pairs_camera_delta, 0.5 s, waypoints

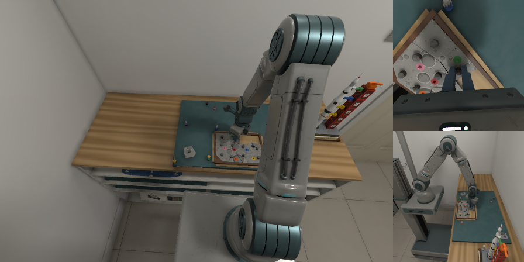R 195 31 845, 0 58 82, 64 -63 45, 12. Base. Camera 757, 0 -58 -82

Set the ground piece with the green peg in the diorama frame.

position x=+0 y=+0 z=+1 rotation rx=+0.0 ry=+0.5 rz=+0.9 grip=+12
